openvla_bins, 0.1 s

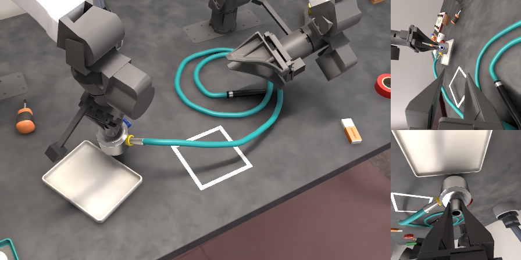R -154 -3 905, 10 27 96, -89 -40 20, 19. L 75 -142 1014, -86 50 -3, 15 30 94, 40. Camera 800, 6 -64 -77

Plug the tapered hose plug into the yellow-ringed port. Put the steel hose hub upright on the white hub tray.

121 135 123 119 122 122 32 128 128 128 128 128 128 137
